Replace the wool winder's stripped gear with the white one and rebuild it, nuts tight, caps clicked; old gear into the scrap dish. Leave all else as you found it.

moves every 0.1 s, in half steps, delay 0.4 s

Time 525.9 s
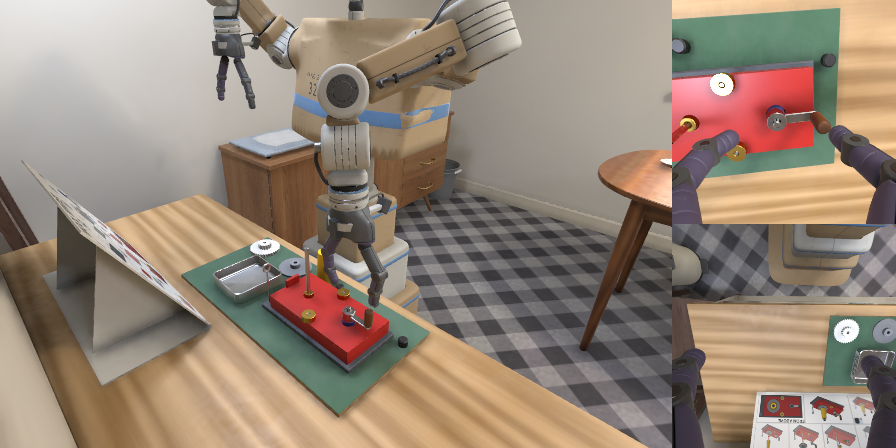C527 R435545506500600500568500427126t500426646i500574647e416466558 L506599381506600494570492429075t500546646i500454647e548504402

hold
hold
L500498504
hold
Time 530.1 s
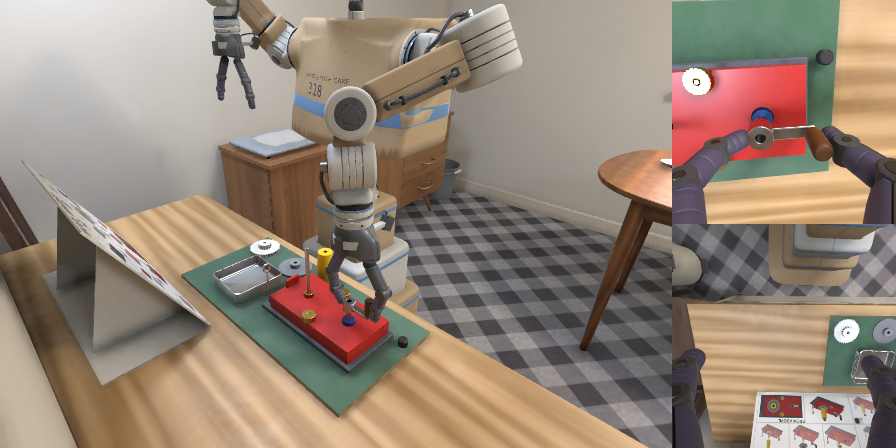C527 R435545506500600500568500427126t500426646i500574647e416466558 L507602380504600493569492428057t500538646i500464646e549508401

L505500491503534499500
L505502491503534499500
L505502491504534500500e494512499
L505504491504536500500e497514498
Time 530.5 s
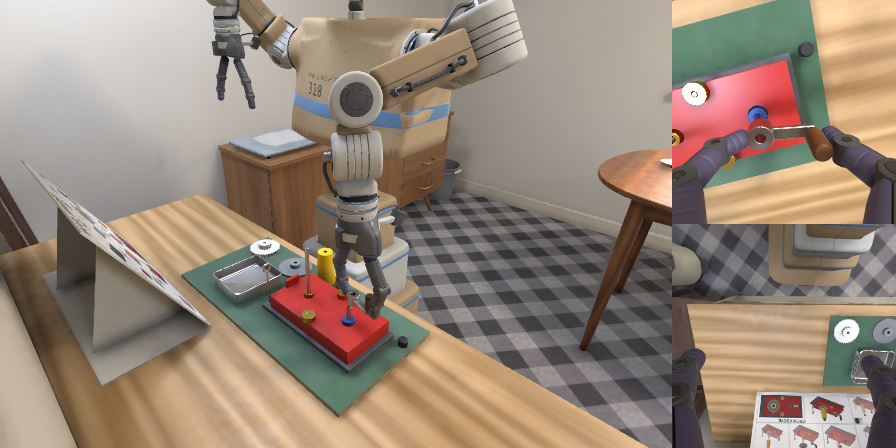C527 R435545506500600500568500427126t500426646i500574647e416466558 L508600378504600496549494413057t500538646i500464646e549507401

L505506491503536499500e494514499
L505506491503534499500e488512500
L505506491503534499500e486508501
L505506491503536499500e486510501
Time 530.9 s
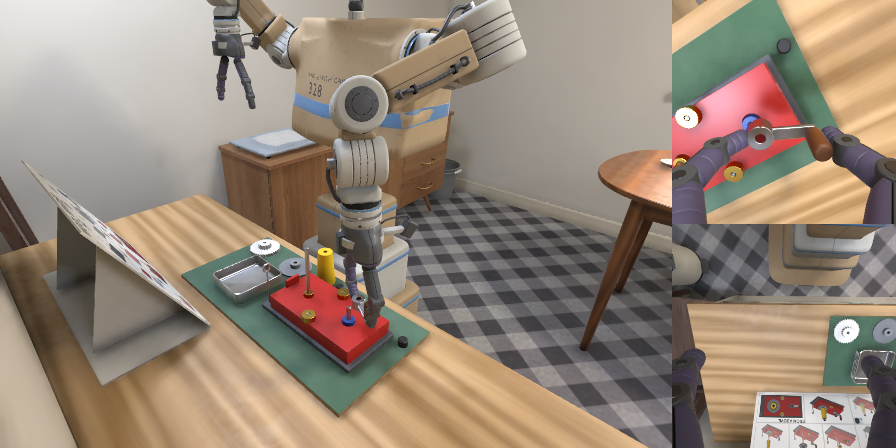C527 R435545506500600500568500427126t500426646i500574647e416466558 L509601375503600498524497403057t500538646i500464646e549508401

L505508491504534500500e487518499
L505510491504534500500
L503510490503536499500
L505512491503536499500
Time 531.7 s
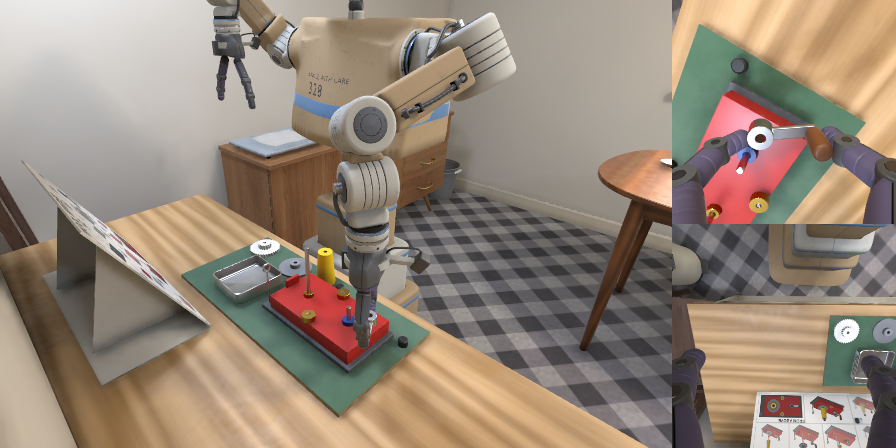C527 R435545506500600500568500427126t500426646i500574647e416466558 L511607370504600502471504404057t500538646i500464646e545513401

L504526493503534499500e471538506
L504538493503530499500e467544508
L503544495503524499500e462546509
L503536499502516501500e470544510
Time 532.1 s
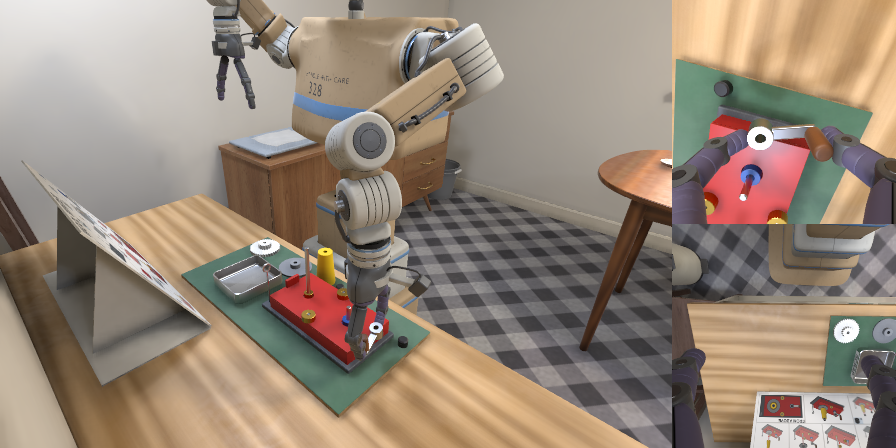C527 R435545506500600500569500427126t500426646i500574647e415466558 L511611368505600505447507415057t500538646i500464646e541518401

L501522503e482530506
L502510504498500499500
L501500505
hold
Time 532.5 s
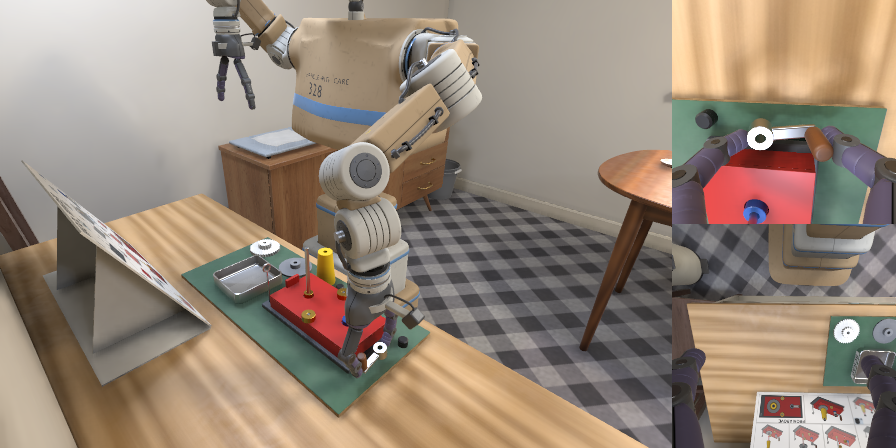C527 R435545506500600500568500427126t500426646i500574647e416466558 L512620366507600506431510428057t500538646i500464646e535527403

hold
Lt500488498i500517497
Lt500496500i500506500
Lt500501500i500499500
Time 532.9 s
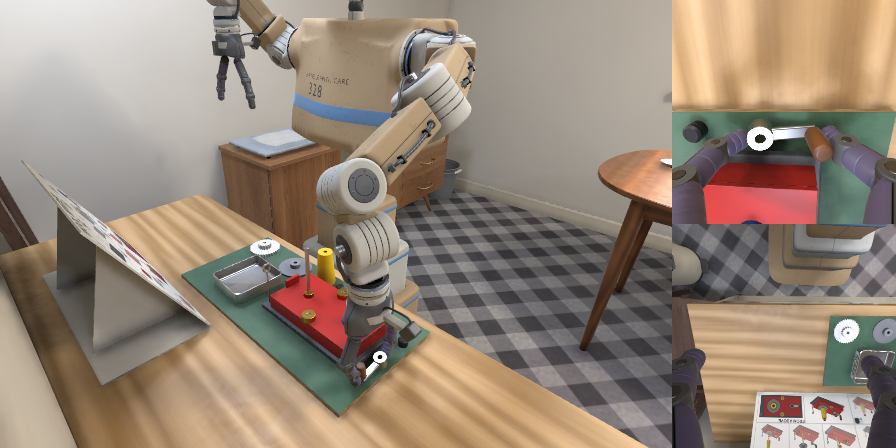C527 R435545506500600500568500427126t500426646i500574647e416466558 L512622366507600506430509429057t500538646i500464646e534528403

Lt500503500i500497500
Lt500505500i500495500
Lt500506500i500493500
Lt500503500i500495500
hold
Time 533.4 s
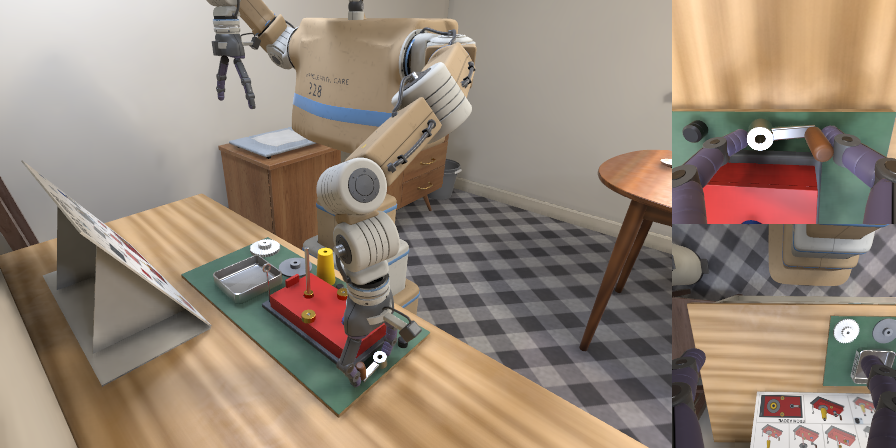C527 R435545506500600500568500427126t500426646i500574647e416466558 L512622366507600506430509429060t500539646i500463647e534528403

hold
L501490505
L501478505
L502450504
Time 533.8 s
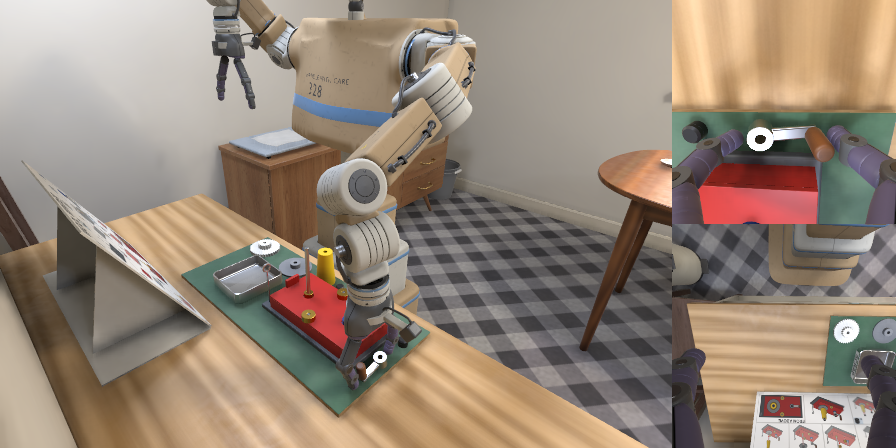C527 R435545506500600500568500427126t500426646i500574647e416466558 L512623366507600506430509429071t500545646i500457647e535528403

L502430504
L501450505
L501480505
hold
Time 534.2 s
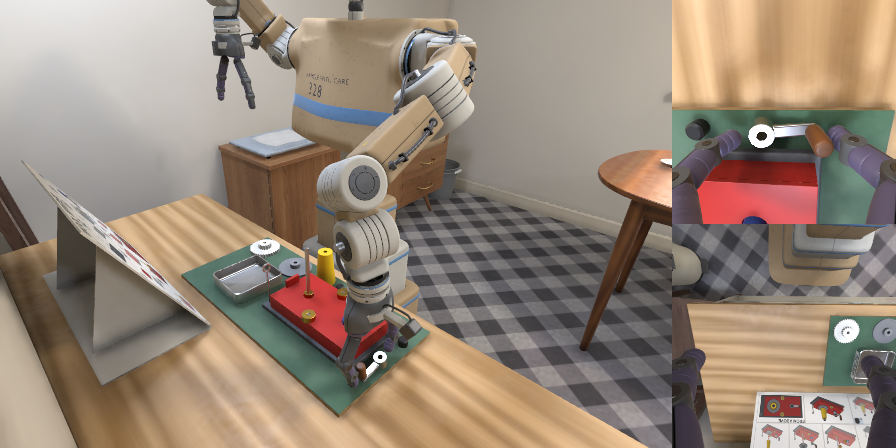C527 R435545506500600500568500427126t500426646i500574647e416466558 L512619366507600506430509429072t500545646i500456647e537524402

hold
hold
hold
L501494505
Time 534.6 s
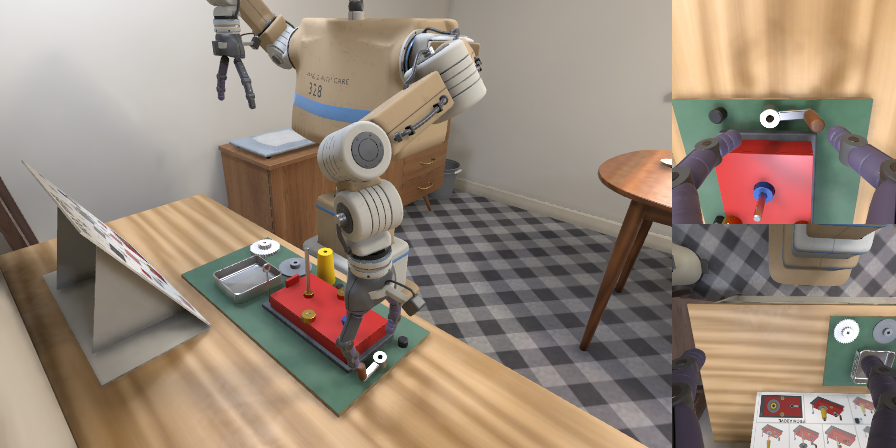C527 R435545506500600500568500427126t500426646i500574647e416466558 L512611366507600506430509429072t500544646i500456647e538521402

L503494507
hold
hold
hold
L492484533499496502500t500488500i500512500
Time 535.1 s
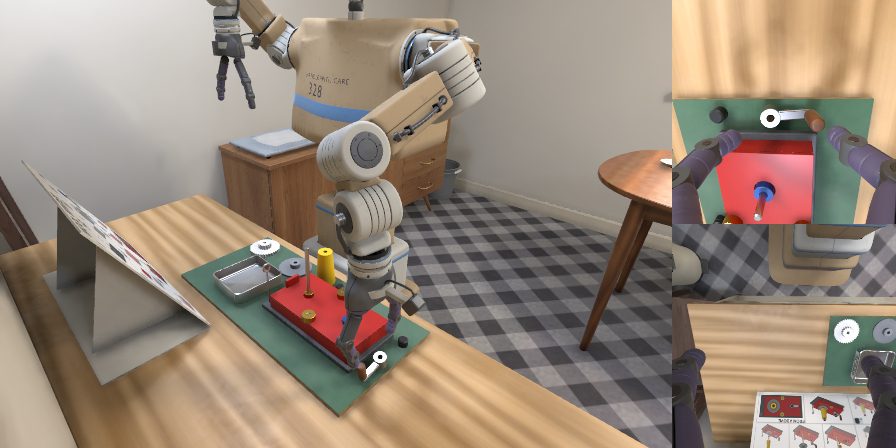C527 R435545506500600500568500427126t500426646i500574647e416466558 L512611366507600506430509429072t500544646i500456647e538520402

L482470564498494503500
L476462586495492504500t500488500i500512500e552466492
L473462598494490506500t500488500i500512500e542466497
L468464607496490507500t500496499i500506499e525464501
L469470605499490506500t500482495i500526492e505474503
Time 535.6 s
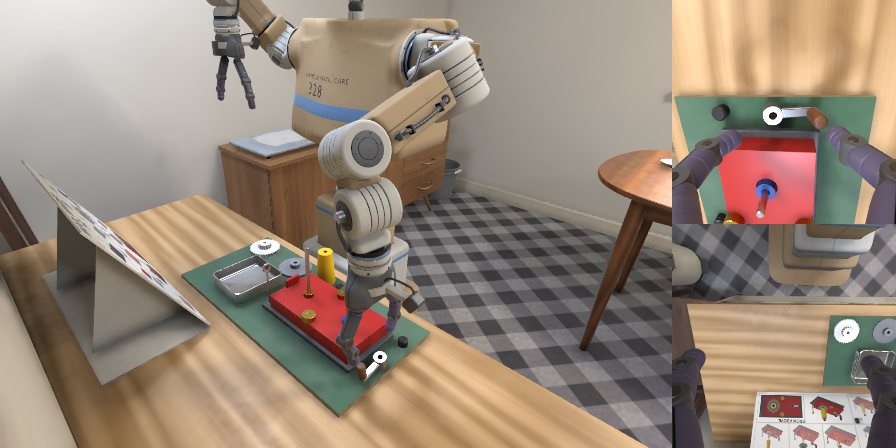C527 R435545506500600500568500427126t500426646i500574647e416466558 L511609370506600505432508428060t500538646i500461647e545517400

L478486587500490504500t500497499i500505499
L482498564499492502500t500483494i500524491
L490502536t500505503i500492504
L496498514502500501500t500505503
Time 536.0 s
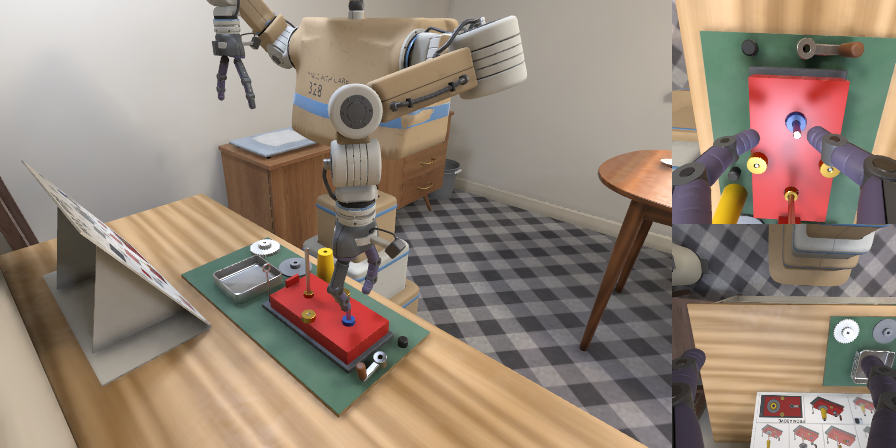C527 R435545506500600500568500427126t500426646i500574647e416466558 L505602391501600501436501423036t500527645i500474646e552510400

hold
hold
hold
hold
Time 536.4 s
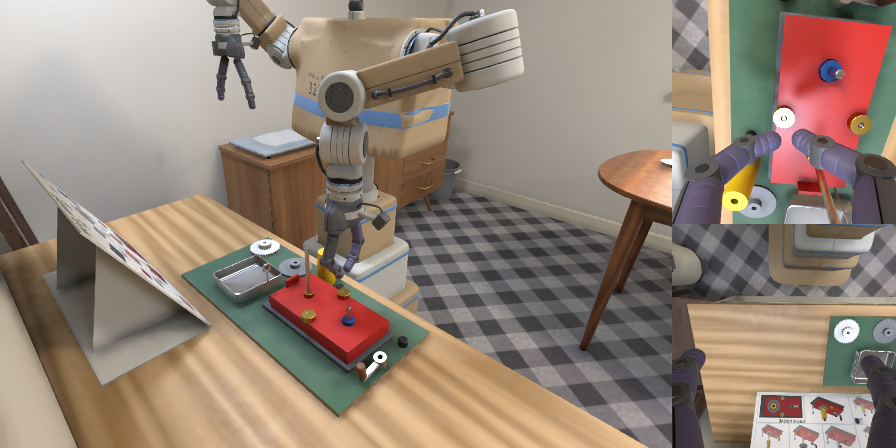C527 R435545506500600500568500427126t500426646i500574647e416466558 L501602402500600500440500420014t500517644i500487644e550510400

hold
L499498502
hold
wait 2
L502510501
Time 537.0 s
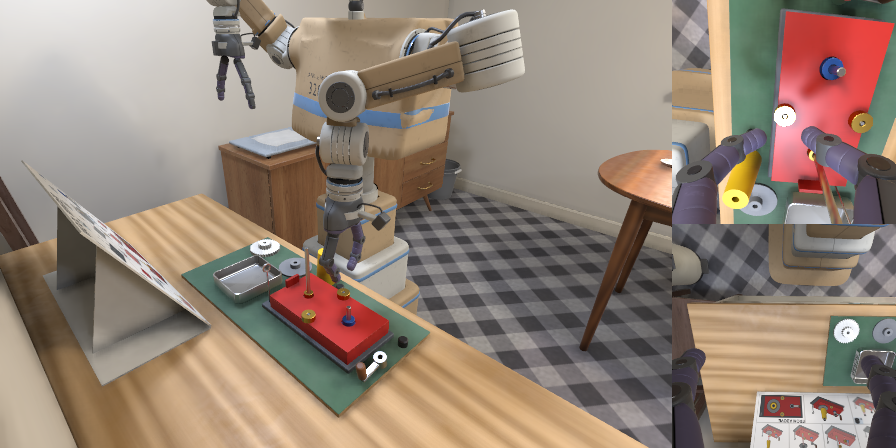C527 R435545506500600500568500427126t500426646i500574647e416466558 L501602402500600500440500420029t500523646i500478647e550510400

L502526501
L501536503498498499500
L501540503
L501532503
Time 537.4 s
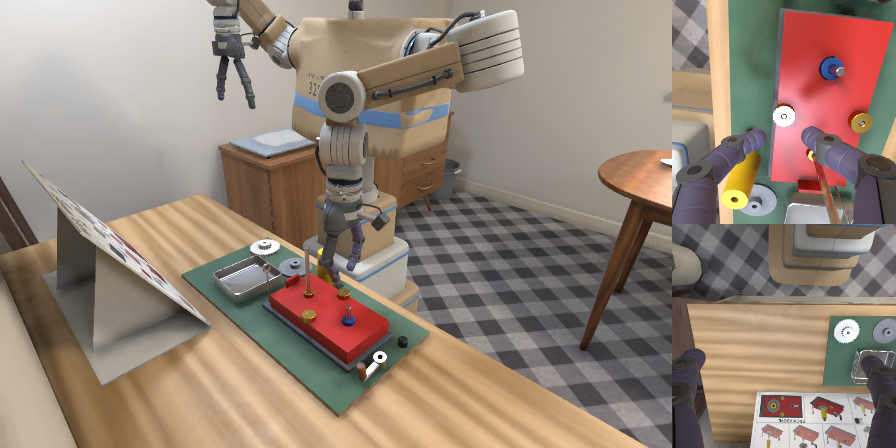C527 R435545506500600500568500427126t500426646i500574647e416466558 L501603401500600500440500420029t500523646i500478647e550511400

L501520498
L501508475
L501500456
L499498478
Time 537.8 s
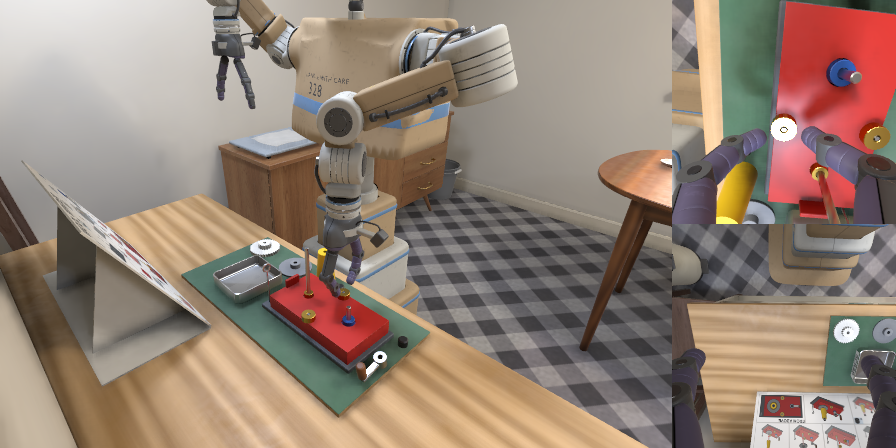C527 R435545506500600500568500427126t500426646i500574647e416466558 L501611401500600500440500420029t500523646i500478647e548516400

L494496513i500507498
L485496528i500508498
L473496528i500507498
L464494513i500508498
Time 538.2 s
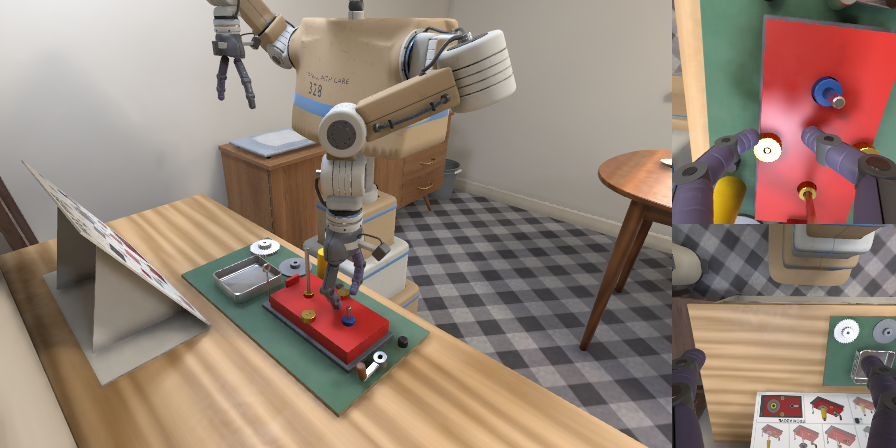C527 R435545506500600500568500427126t500426646i500574647e416466558 L502613396501600500440501420034t500523646i500472648e548517400

L468494506i500510498
L504496533i500512498
L539496559i500512497e530494493
L538496535i500502500
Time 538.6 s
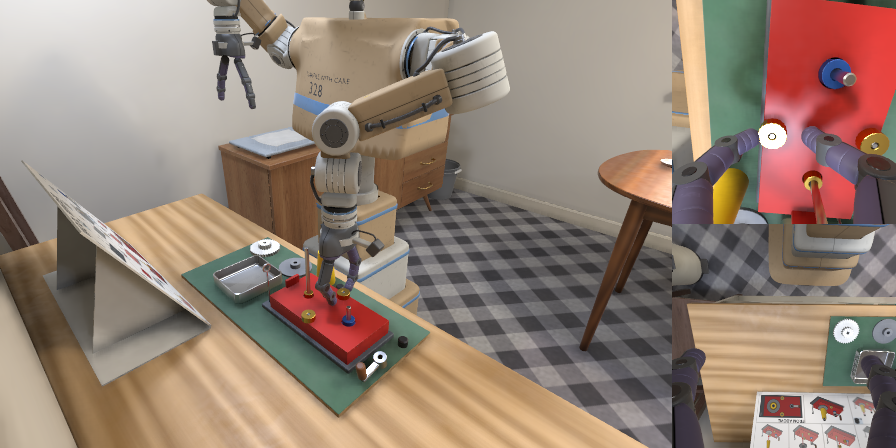C527 R435545506500600500568500427126t500426646i500574647e415466558 L498613400501600500440500420035t500523646i500471648e544517401

L518496494i500497501
L519498476i500495501
L531500477t500496499
L540500492
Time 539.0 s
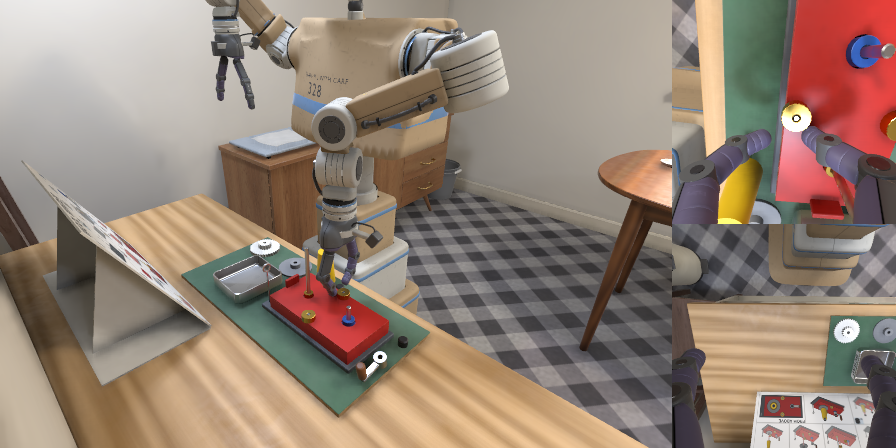C527 R435545506500600500568500427126t500426646i500574647e416466558 L501613407499600499440499420027t500526647i500483645e547516400

L535500500t500493498
L498498473t500491498
L459496447t500492498
L462496470t500498500
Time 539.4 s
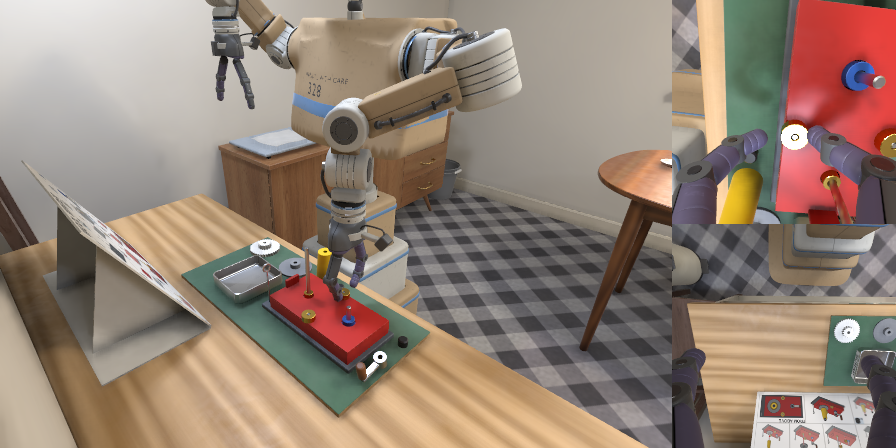C527 R435545506500600500568500427126t500426646i500574647e416466558 L505613403500600499440499420034t500529647i500478646e552516400

L484498511t500502500
L482496529t500503501
L472496527
L464496513i500506500
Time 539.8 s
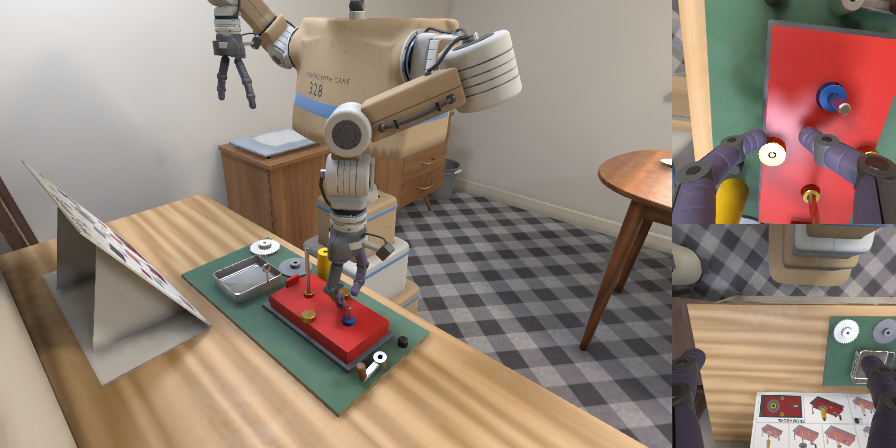C527 R435545506500600500568500427126t500426646i500574647e415466558 L502613396501600500440501420028t500520645i500475647e548517400

L469496505i500508499
L505496531i500510499
L541496560i500510498
L538496537i500503499
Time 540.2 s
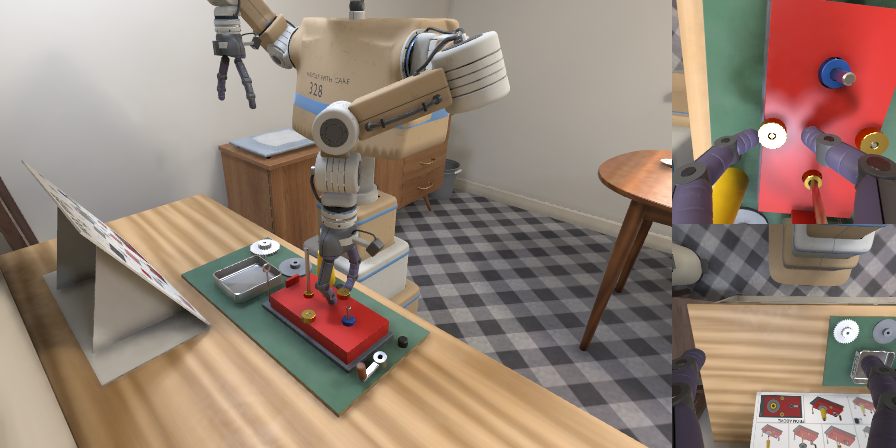C527 R435545506500600500568500427126t500426646i500574647e415466558 L498613400501600500440500420035t500523646i500471648e544517401

L519498495i500499500
L519500476i500497500
L531500477t500497499
L538500491t500495498e524494498
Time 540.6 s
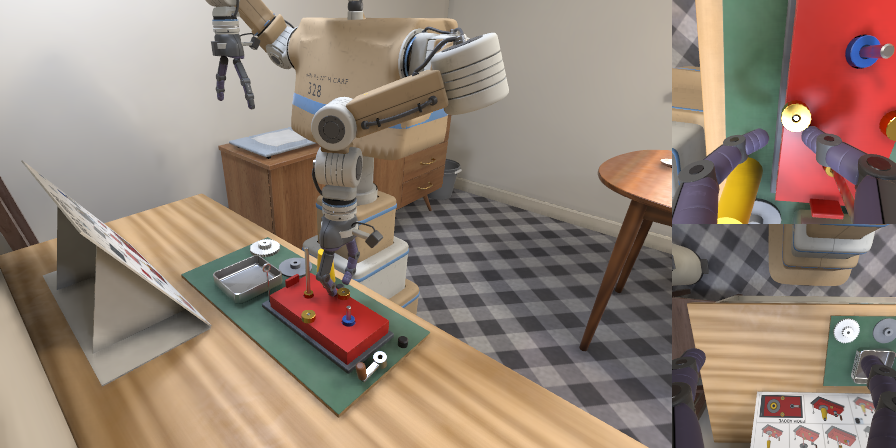C527 R435545506500600500568500427126t500426646i500574647e416466558 L501613407499600499440499420029t500526647i500481646e548518400

L535498500t500493498
L498498473t500491498
L462498447t500491498
L462496470t500497500
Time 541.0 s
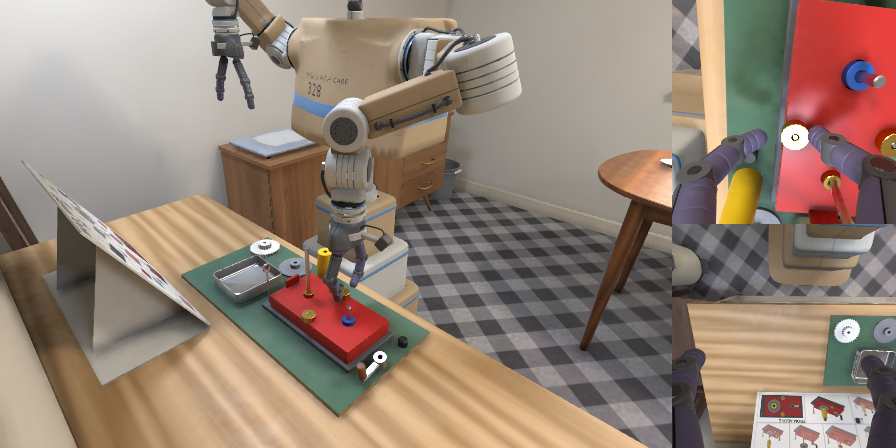C527 R435545506500600500568500427126t500426646i500574647e416466558 L505613403500600500440499420034t500529647i500478646e553517400

L482496510t500502501
L482496529i500502500
L472496527i500504500
L464496513
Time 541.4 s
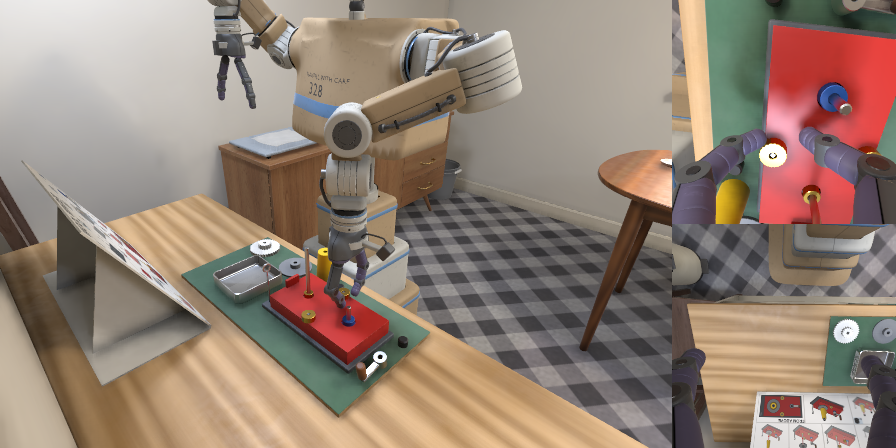C527 R435545506500600500568500427126t500426646i500574647e416466558 L502613396501600500440501420027t500520645i500476647e548517400

L469496505t500501500i500508499
L506496532i500510498
L542496558i500510498
L538496535i500502499
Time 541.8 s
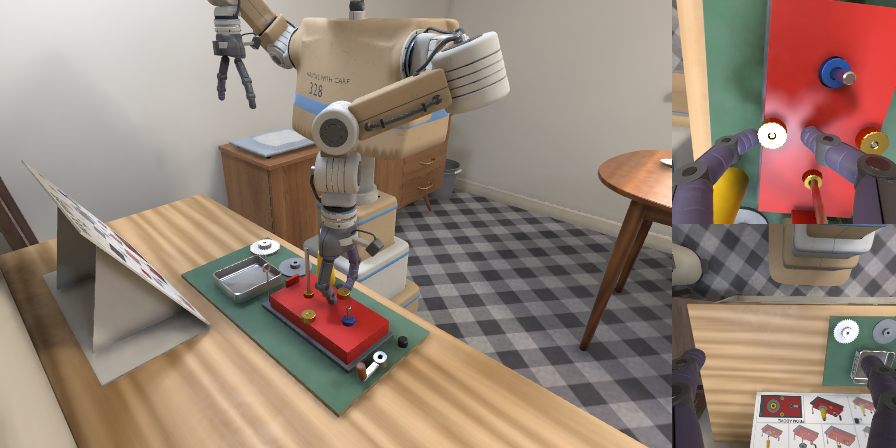C527 R435545506500600500568500427126t500426646i500574647e416466558 L497613400501600500440500420034t500522646i500471648e544517401

L518498494i500498500
L519500476
L531500477t500496499
L538498491t500494499
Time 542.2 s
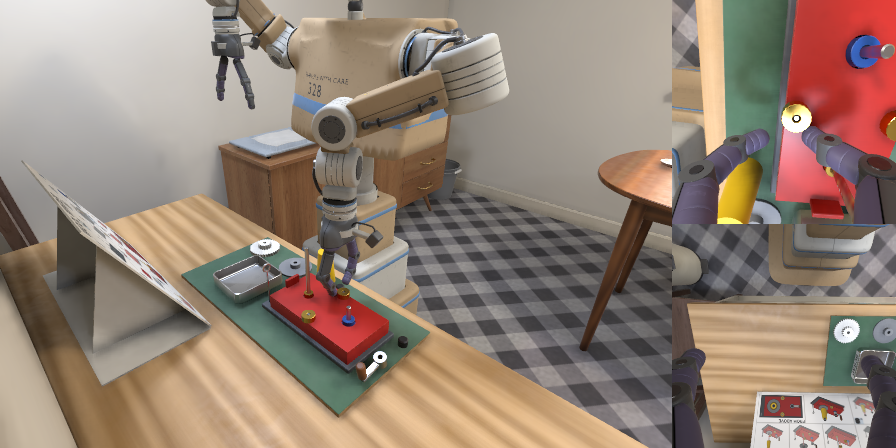C527 R435545506500600500568500427126t500426646i500574647e416466558 L501613407499600499440499420029t500526647i500481646e548518400

L533498499t500492498i500499500
L497498475t500491498e486492501
L461498448t500491498
L463496468t500498499
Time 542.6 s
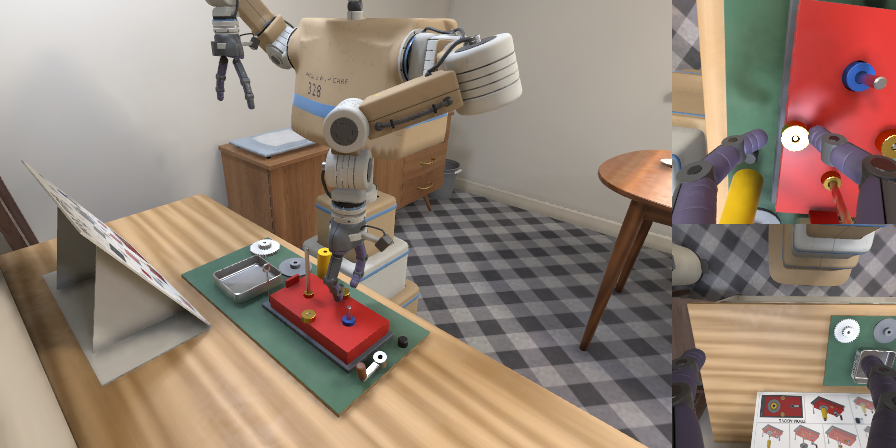C527 R435545506500600500568500427126t500426646i500574647e416466558 L505613402500600499440499420033t500528647i500478646e553518399

L484496511t500502500
L482496529t500504501
L472496527i500504500
L465496511
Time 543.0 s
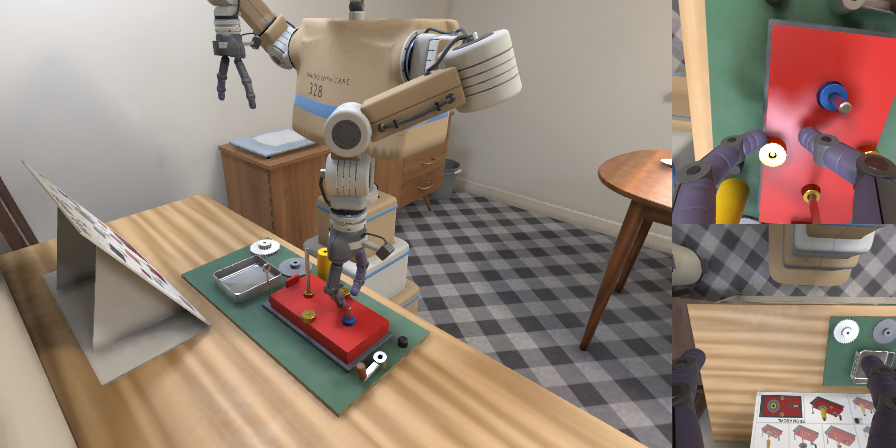C527 R435545506500600500568500427126t500426646i500574647e416466558 L502613396501600500440501420027t500519645i500475647e548517400

L472496504i500508499
L506498532i500510498
L541498560i500511497
L539496536i500503499
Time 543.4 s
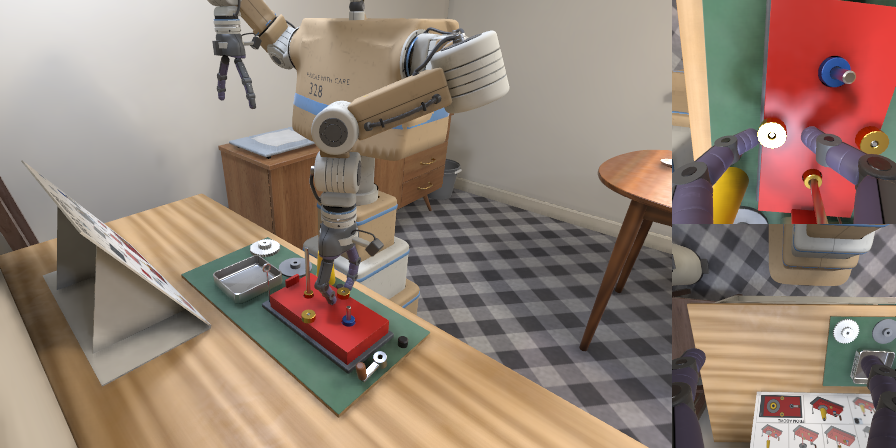C527 R435545506500600500568500427126t500426646i500574647e416466558 L497613400500600500440500420035t500523646i500471648e544517401

L518496494i500498500
L519498476t500497499
L531498477t500496499i500497501
L538498491t500494499
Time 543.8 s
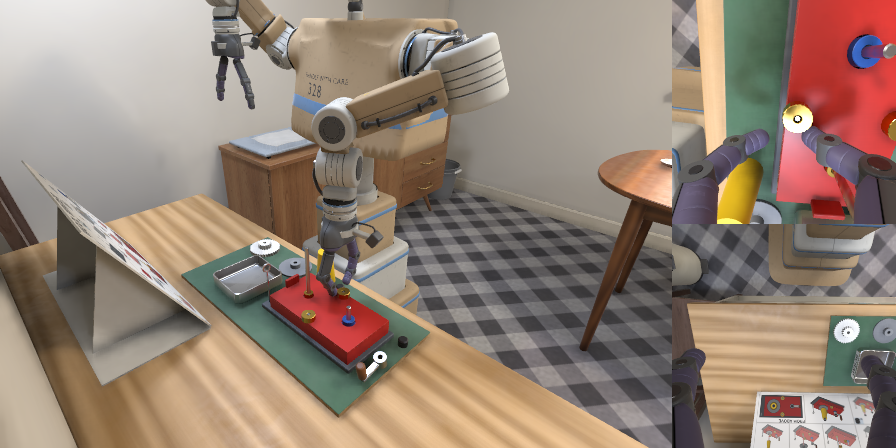C527 R435545506500600500568500427126t500426646i500574647e416466558 L501613407499600499440499420028t500526647i500481646e548517400

L535498505t500492498
L499498502t500491498
L462498493t500490498
L460498497t500492498
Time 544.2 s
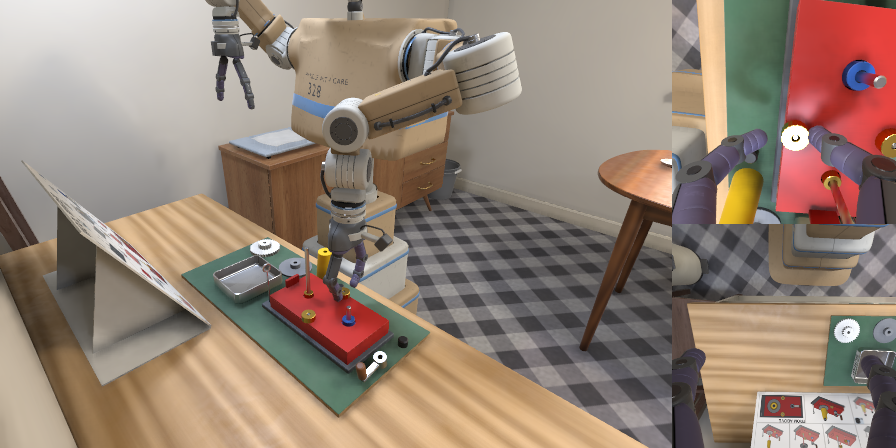C527 R435545506500600500568500427126t500426646i500574647e416466558 L505613403500600500440499420034t500529647i500478647e553517400

hold
L498496503
Lt500498500
L502496497t500499500
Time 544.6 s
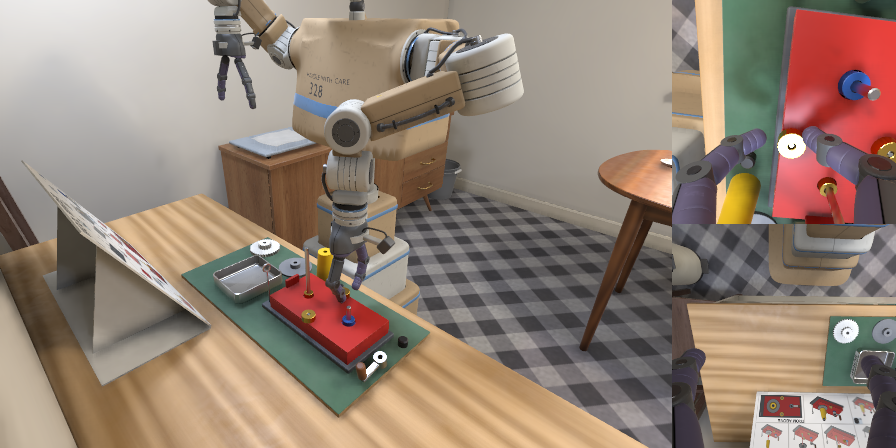C527 R435545506500600500569500427126t500426646i500574647e416466558 L502613401500600500441500420027t500521646i500477647e549518400

L499496474500502500500
L499496455t500501500
L499496478t500503500
L496496514499500502500t500504501i500506499
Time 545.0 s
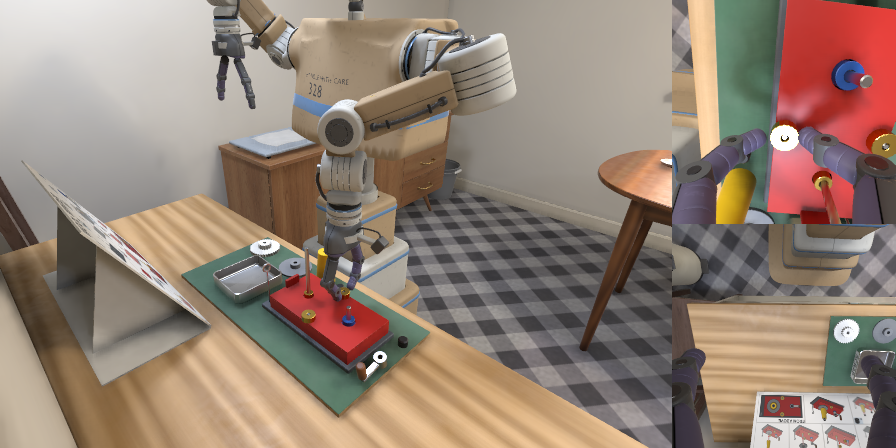C527 R435545506500600500569500427126t500426646i500574647e416466558 L502613401500600500440500420025t500519645i500477647e549518400

L485496528i500507498
L472496527i500507498
L463496515e462494505
L468496506i500510498
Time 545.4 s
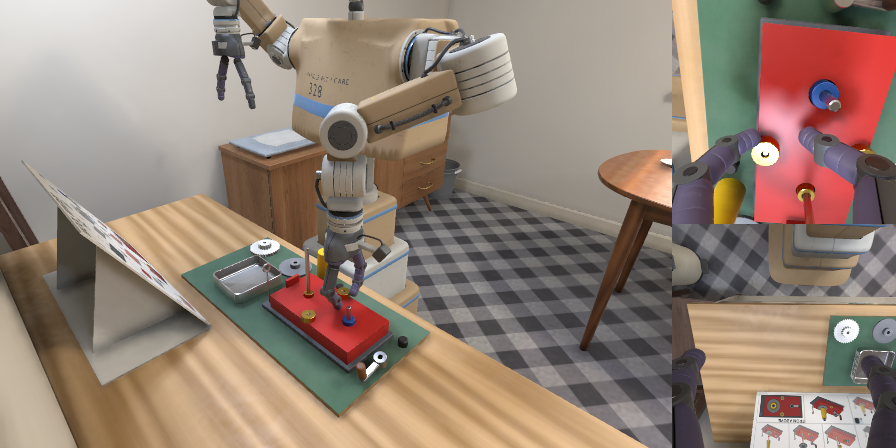C527 R435545506500600500568500427126t500426646i500574647e416466558 L502613397500600500440500420032t500522646i500474648e549518400

L505496531
L540496557i500511497
L538496535i500503499
L518496494i500497501
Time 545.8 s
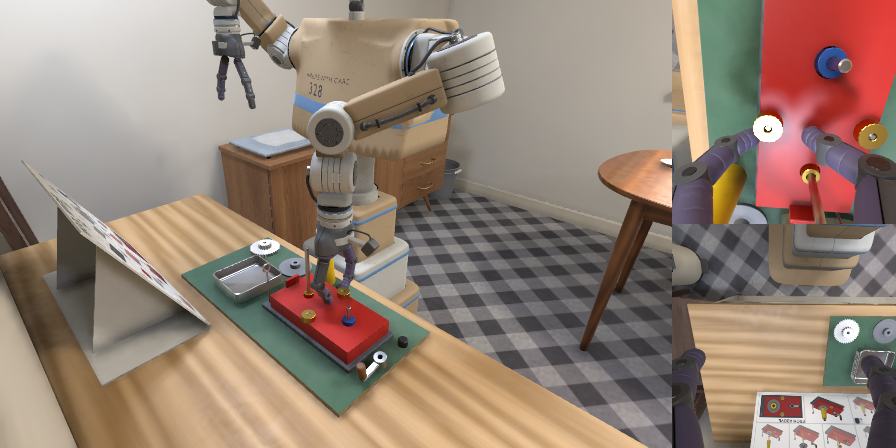C527 R435545506500600500568500427126t500426646i500574647e416466558 L496613400500600500439500420034t500523646i500473647e543517401

L519498476t500496499
L531500477
L537500492t500494498i500498500
L532498501t500492498
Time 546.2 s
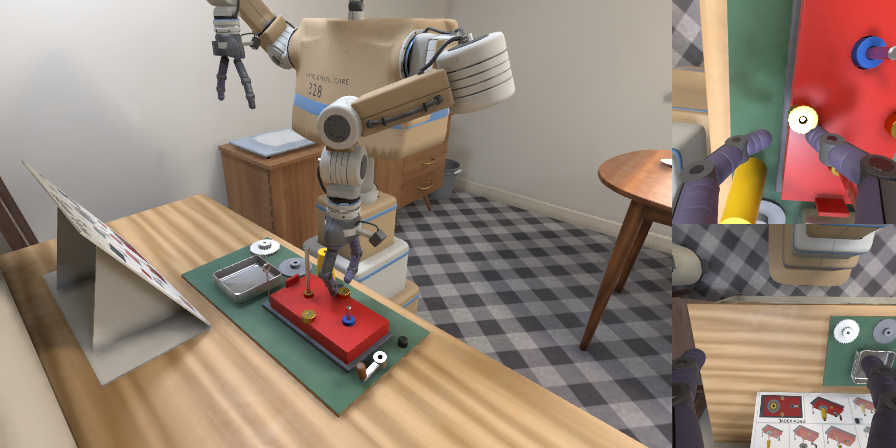C527 R435545506500600500568500427126t500426646i500574647e416466558 L501613406499600500439499421029t500526647i500481646e548517400

L498498473t500491498i500499500
L461496446t500491498
L462496470t500498499
L483498513t500502500
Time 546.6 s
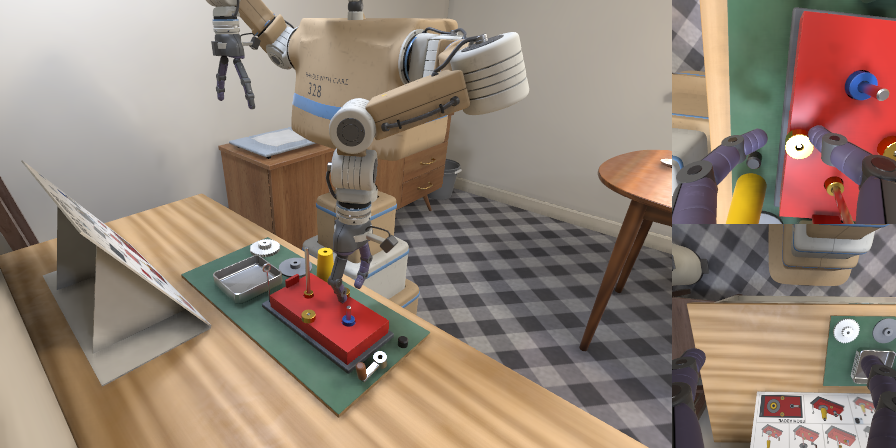C527 R435545506500600500569500427126t500426646i500574647e416466558 L507613402499600500440500420033t500527647i500478646e554517399

L482496529t500503501
L472496527t500503501i500503500
L464496513i500505499
L469496505i500508498
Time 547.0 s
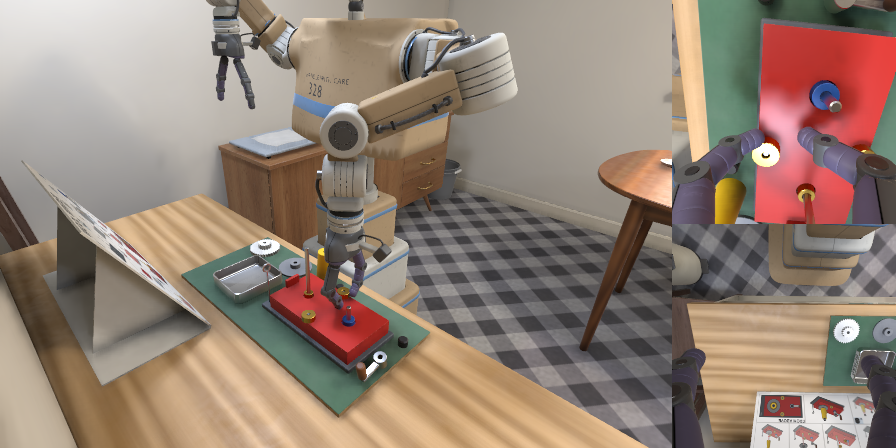C527 R435545506500600500568500427126t500426646i500574647e416466558 L502613397501600500440501420029t500520645i500475647e549518400

L505496531i500510498
L540496557i500510498e531494495
L538496537i500503500
L518496494i500499500
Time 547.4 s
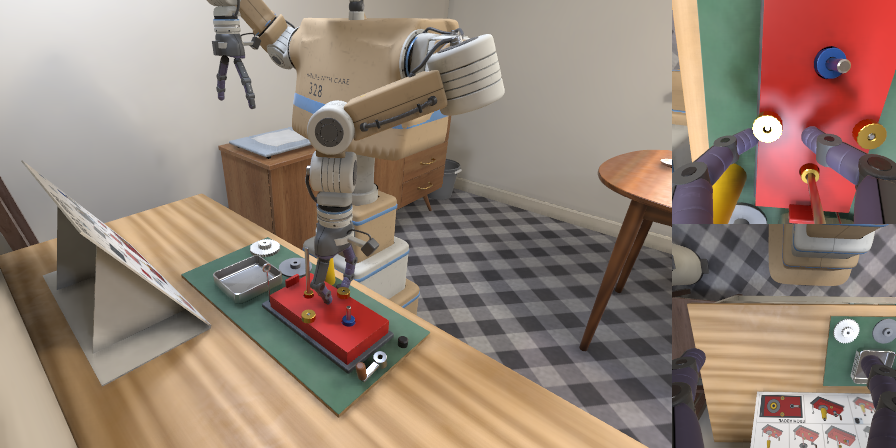C527 R435545506500600500568500427126t500426646i500574647e416466558 L496613400500600500439501420035t500523646i500472648e543518401

L519500476t500496499i500497500
L530500478i500497500
L537500492t500494499
L533498499t500492499
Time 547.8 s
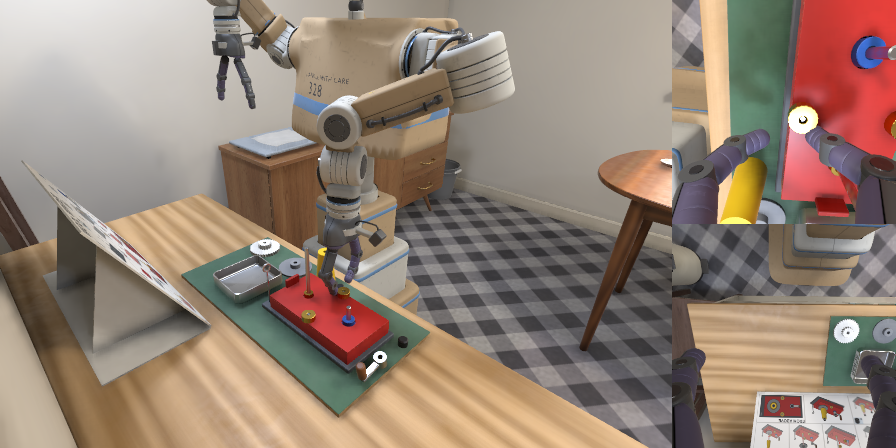C527 R435545506500600500568500427126t500426646i500574647e416466558 L501612406499600500439499421030t500526647i500480646e548517400

L499498474t500491498
L462498447t500491498
L463496468t500498499
L484496511t500502500
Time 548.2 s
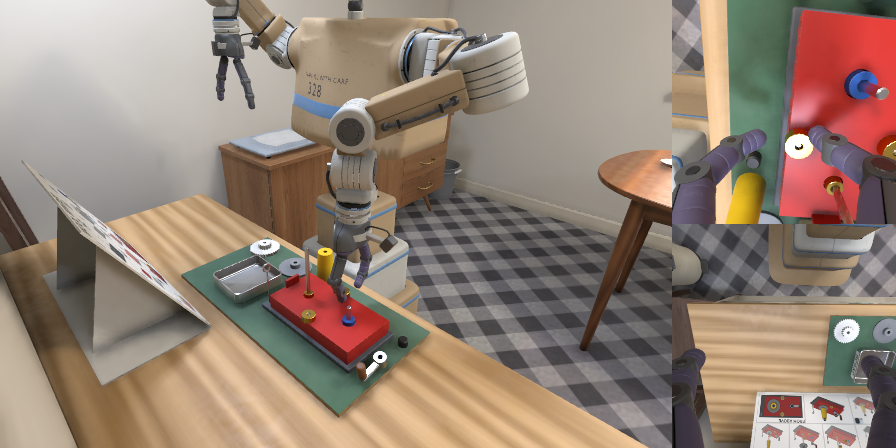C527 R435545506500600500569500427126t500426646i500574647e416466558 L507613402499600500440499420033t500527647i500477646e554517399

L482496529t500503501i500502500
L472496527t500503501i500503500
L464496513i500506500
L468496506i500508499
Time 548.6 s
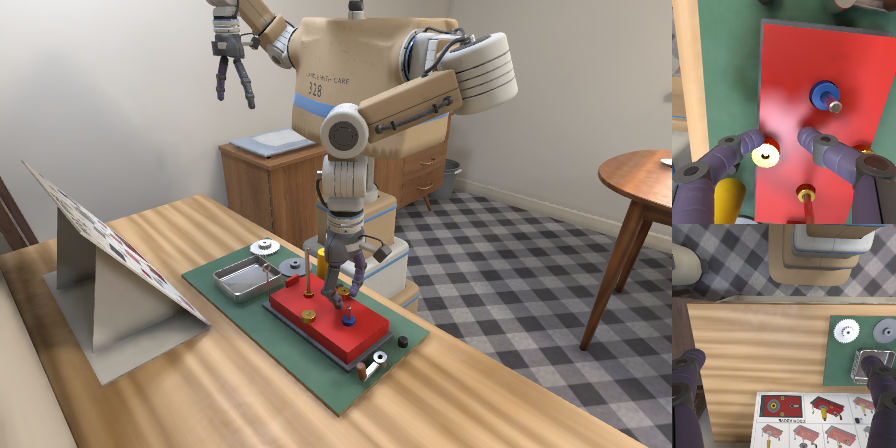C527 R435545506500600500568500427126t500426646i500574647e415466558 L502613397501600500440501420029t500520645i500475647e549518400

L505496531i500510498
L540496557i500510498
L538496537i500503499
L518498494i500498500
